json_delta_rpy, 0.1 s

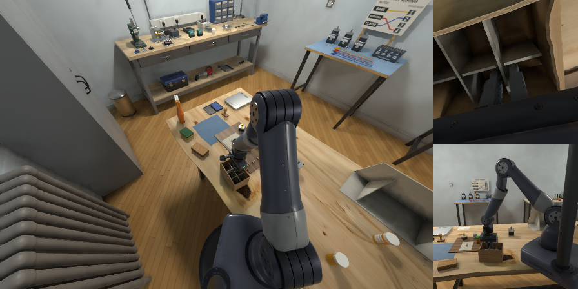R 432 182 53, 0 0 -100, 71 70 0, 13. Base. Camera 13 175 810, 58 17 -79, 28 -96 0

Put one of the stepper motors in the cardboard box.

{"arm": {"position": {"x": -0.2, "y": 0.5, "z": 1.0}}}
